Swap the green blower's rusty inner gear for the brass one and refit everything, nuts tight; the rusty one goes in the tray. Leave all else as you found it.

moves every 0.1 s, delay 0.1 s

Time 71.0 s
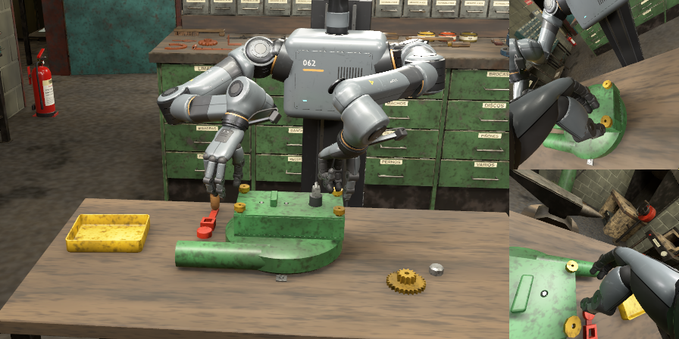C522 R483648591504600499429502430051t517513623i527580625m506580625r487540567e446627678 L546642577500600500542500409032t517478624i526429625m506429624r487460566e598589627

R513493484501539502500e526471456
R512494485502537501500e515436460
R508493485501540501500e520420462
R506492485501541501500e531432467
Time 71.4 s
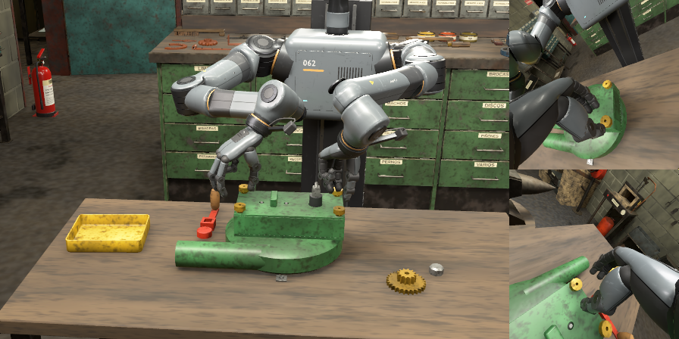C522 R488645584501600500402501481051t517513623i527580625m506580625r487540567e457605660 L546642577500600500542500409032t517478624i526429625m506429624r487460566e598589627

R506491487500535500500e536452475 L501499500e500500499
R506494490500525500500e530471483 Le499498500
R503497495500513500500e518487491
R501498499500504500500e506497497
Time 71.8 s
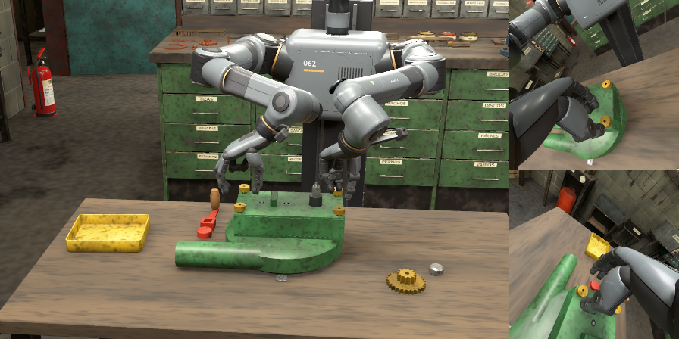C522 R490643580500600501402500520051t517513623i527580625m506580625r487540567e469591653 L546642576500600500542500409032t517478624i526429625m506429624r487460566e598588627

Re500500500
hold
R501503500t499504500i500496500m500496500 L500502500
R500510501t499505500i500495500m500495500e500498500 L500509500
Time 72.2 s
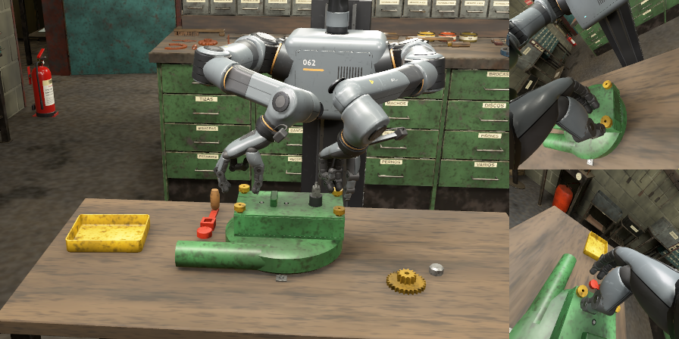C522 R490643580500600500402500521049t517514623i527580625m506579625r487540567e469591653 L546643577500600500542500409032t517478624i526429625m506429624r487460566e598588627

R499517501500500499500t500505500i500495500m500495500e500496500 L500516500
R499519500t500504500i499494500m500495500e501496500 L500519500501500500500
R499519501t500504500m500496500e503496498 L501519500
R500516501t500504500m500497500e503496499 L501516500
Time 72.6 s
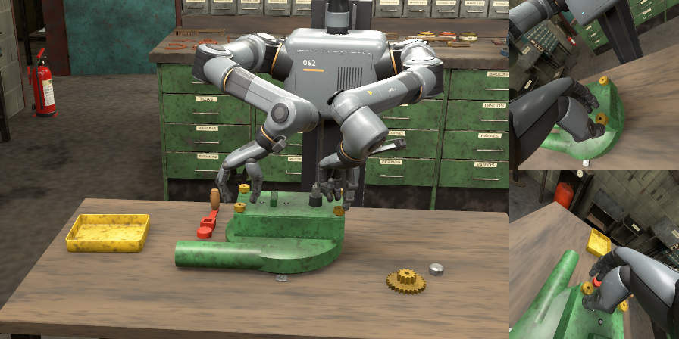C522 R490651580501600501402501521037t517519624i526572625m506573625r487540567e470589653 L546650577500600501542501409032t517478624i526429625m506429624r487460566e597592626

R500510500i500497499m500498499e503498498 L500509500
Rt501513497i499493498m500493498r500500498e501500499 L500504501
R500501501t500503500i500498500m500498500r500501500
Rt500498501i500502501m500501501r500500501
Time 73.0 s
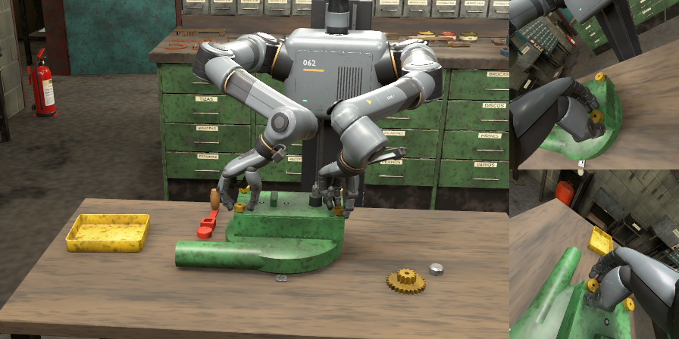C522 R490654580501600500402501521023t517528622i525567624m506567623r487540565e470589653 L546653577500600501542501409032t517478624i526429625m506429624r487460566e597593626

Ri500504501 L500500500
Rt500501500i500497500m500497500 Lt500494500i500504500m500503500
Rt500509500i499490500m500490500 Lt500489500i499510500m500509500
Rt500506500i500495500m500496500 Lt500488500i499512500m500512500
